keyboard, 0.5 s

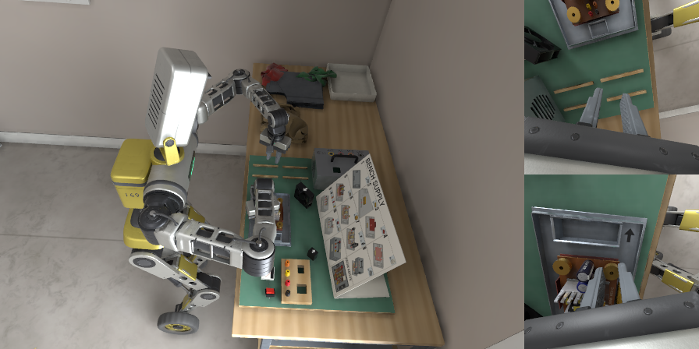R 55 1115 708, 0 100 0, -96 0 -29, 21. L 99 1024 950, -1 100 0, -87 0 49, 28. Base. Camera 1988, 4 76 64, 100 -5 0

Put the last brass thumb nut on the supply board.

R> r1 e20 x5
